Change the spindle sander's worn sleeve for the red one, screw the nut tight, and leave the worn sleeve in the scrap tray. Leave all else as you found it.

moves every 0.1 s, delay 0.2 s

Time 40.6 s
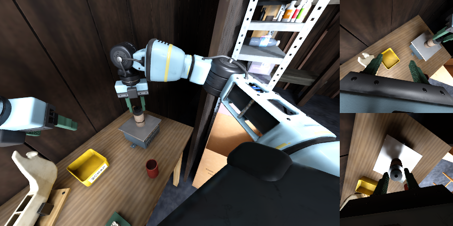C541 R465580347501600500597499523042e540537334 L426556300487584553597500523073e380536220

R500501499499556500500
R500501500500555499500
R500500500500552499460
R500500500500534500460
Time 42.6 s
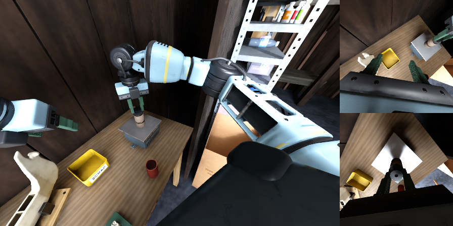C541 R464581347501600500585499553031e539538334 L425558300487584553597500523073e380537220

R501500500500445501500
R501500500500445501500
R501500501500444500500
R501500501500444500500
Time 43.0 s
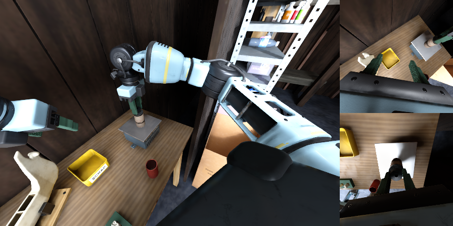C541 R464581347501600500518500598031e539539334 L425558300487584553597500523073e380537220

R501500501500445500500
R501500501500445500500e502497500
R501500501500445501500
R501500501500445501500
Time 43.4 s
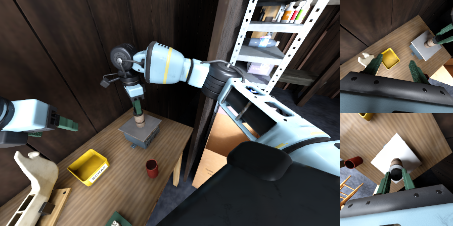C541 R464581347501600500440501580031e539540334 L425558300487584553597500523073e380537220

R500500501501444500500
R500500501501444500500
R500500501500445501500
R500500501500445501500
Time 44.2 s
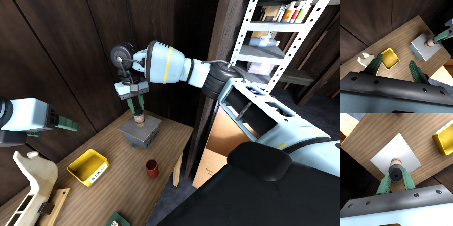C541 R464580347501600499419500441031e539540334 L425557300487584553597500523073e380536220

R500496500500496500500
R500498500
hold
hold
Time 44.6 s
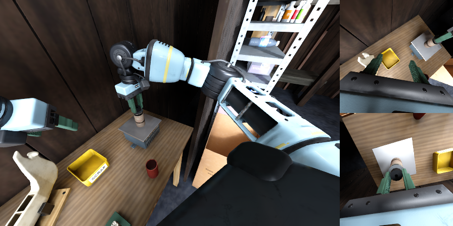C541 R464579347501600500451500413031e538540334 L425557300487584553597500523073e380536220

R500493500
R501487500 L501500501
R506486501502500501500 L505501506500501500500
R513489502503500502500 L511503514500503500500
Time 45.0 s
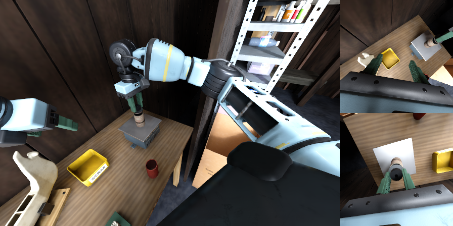C541 R464577347501600500451500413031e538539334 L425557300487584553597500523073e380536220

R524495503505500504500 L519506524499504500500
R532502504506500505500 L526508533499505500500
R536507505508500505500 L531509539500506500500
R535509504509500506500e550504501 L532508540500507500500
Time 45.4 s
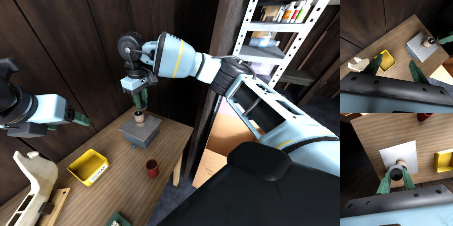C541 R472574348497600506451504413031e546537336 L431559308490584553598500519073e383537226

R533513502511500508500e552506498 L532509541500507500500
R530518501513500509500e552511495 L532509541500507500500
R527521500513500509500e546516493 L533510541500507500500
R522518499512500508500 L532508542500507500500
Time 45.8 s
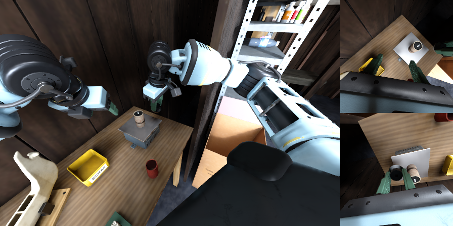C541 R486579349486597521450512414031e567540336 L445563325495585553600500509073e395538241

R517515499509500506500 L532510541500507500500
R511509499506500504500 L530509539500507500500
R505505499503500502500 L523513530500506500500
L515517520
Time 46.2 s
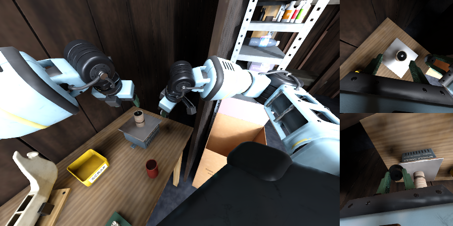C541 R495586349476590536449520417031e584546333 L459567343501586552600500498073e411539254

L506518510501501500500
L502515504501501500500
L500509501
L500504500
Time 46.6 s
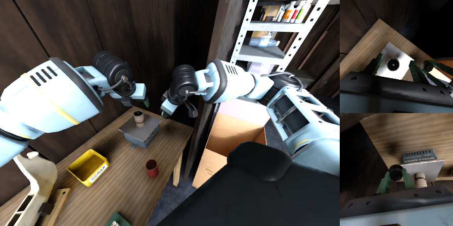C541 R496587349475589538449521417031e587547332 L465574350503586551600500494073e421542259

hold
hold
hold
L500509500500500500496
L499519500500500500494
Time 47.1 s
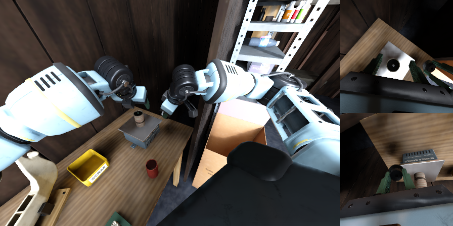C541 R496587349475589538449521417031e586547332 L465576351503586552600500494073e420544259

L498527500500500500494
L498528500500500499494
L499526499500500500496
L499520500500500500500
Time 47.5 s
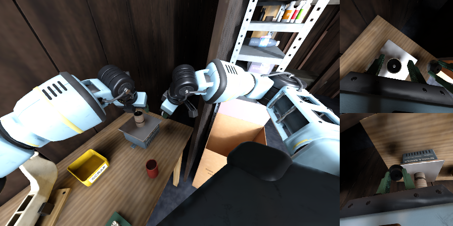C541 R496587349475589538449521417031e586547332 L464583351503585552600500494063e420547259

L500512500
hold
hold
L500500500500500500494
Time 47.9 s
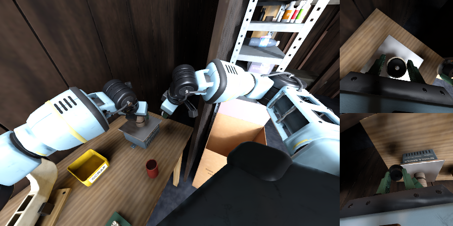C541 R496587349475589538449521417031e586547332 L464592351503586552600500494059e419552259

hold
L500500500500500500494
hold
L500500500500500500494
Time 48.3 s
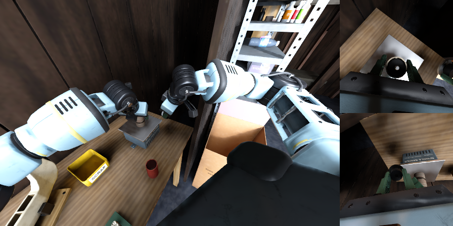C541 R496587349475589538449521417031e586547332 L464592351503586552600500494053e419552259

hold
L500500500500500500494
hold
L500500500500500500494
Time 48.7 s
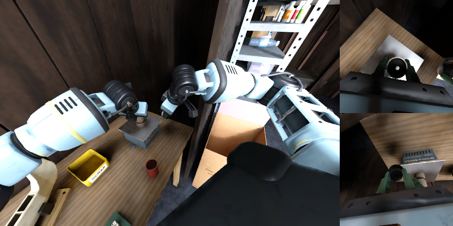C541 R496587349475589538449521417031e586547332 L464592351503586552600500494042e419552259

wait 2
L500491500
L500482500
L500474500
L500471500
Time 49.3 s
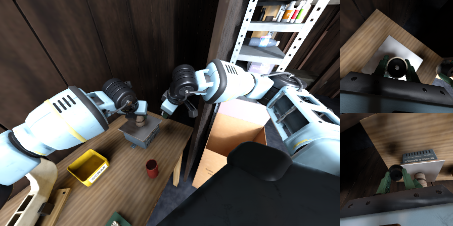C541 R496587349475589538449521417031e586547332 L464589351503586552600500494042e419552259

L500469500
L499469500
L497470498500499500500
L492474493500497500500
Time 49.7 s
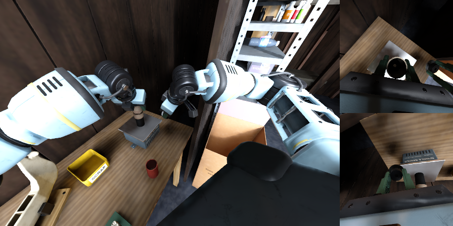C541 R496587349475589538449521417031e586547332 L464577351503586552600500494042e420545259

L481485483500492500500
R500500500 L470499472500487500500
L463508465500484500500
L461513463499484500500
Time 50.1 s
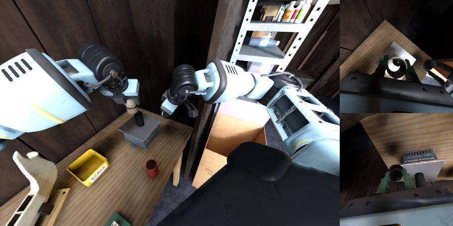C541 R496587349475589538449521417031e586547332 L460568347500585552600500499041e416540257

L462516463499484500500e466505475
L463519464499484500500e469507475
L464524465499484500500e472511475
L465528466499485500500e474514474
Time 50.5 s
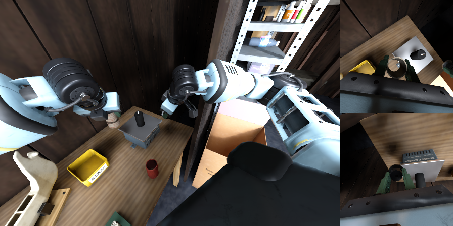C541 R496587349475589538449521417031e587547332 L442573330487585551597500526041e400541247

L467531467499486500500e477515474
L469532469499486500500
L471530472500487500500
L475527475500489500500
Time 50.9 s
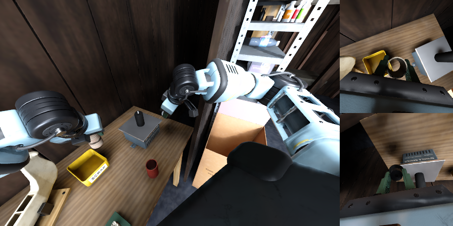C541 R496586349475589538449521417031e587547332 L429584317477586547590500544041e389547235

L482520481500492500500
L489513488500495500500
L494506495
L498502498499499500500
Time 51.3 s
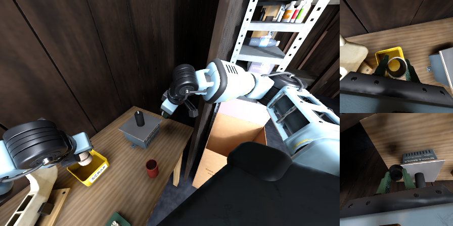C541 R496587349475589538449521417031e587547332 L418595306470585542581500558041e383553226

hold
L500500500
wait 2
L500508500
L501516500
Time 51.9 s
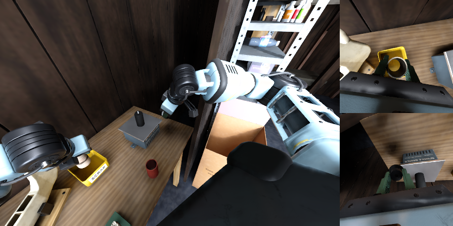C541 R496587349475589538449521417031e587547332 L416597305469586541580500560041e382554225

L501523500
L501526500
L501524500e500509498
L501517500
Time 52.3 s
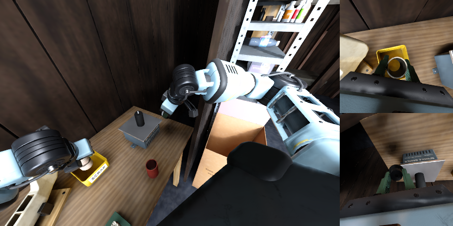C541 R496587349475589538449521417031e587547332 L417603305469586541580500560041e382558224

L501509500500501499500
hold
hold
L500500500
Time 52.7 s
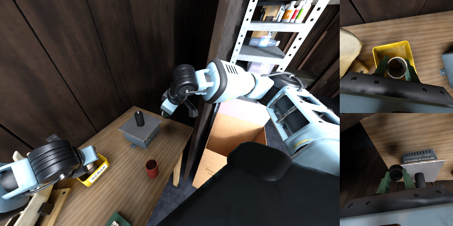C541 R496587349475589538449521417031e586547332 L417611305470586541580500560041e383561224

hold
L500502500
L500503500
L500504500
L500505500
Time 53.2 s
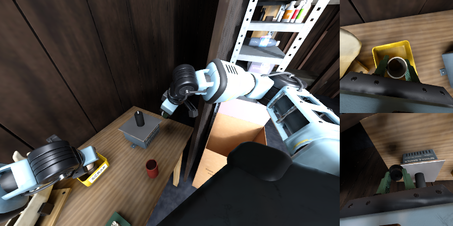C541 R496587349475589538449521417031e587547332 L417611305470586541580499560041e383561224

L500505499
L500500500
hold
L500500500
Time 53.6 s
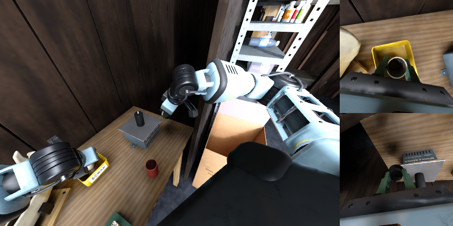C541 R496587349475589538449521417031e586547332 L417612305470586542580499560041e383562224

hold
hold
hold
L500500500500500500511
hold
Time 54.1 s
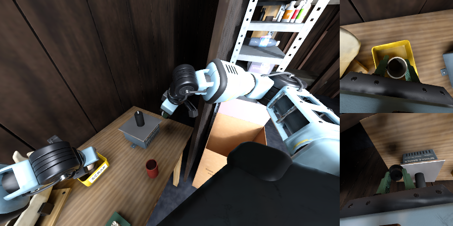C541 R496587349475589538449521417031e587547332 L417612305470586541580499560041e383562224

hold
hold
L500498499
L500491499
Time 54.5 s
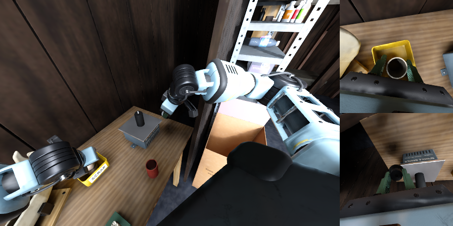C541 R496587349475589538449521417031e587547332 L417612305470586541580499560052e383562224

L500481500
L500470501
L502464501
L509464500500503501500
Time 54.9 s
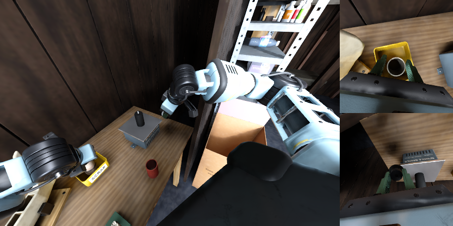C541 R496587349475589538449521417031e587547332 L417606305470586541580499559052e382560224

L520468500500508501504
L534479500500513500500e506487511
L544491499499516500506e509492515
L549498499499518500500e511498517
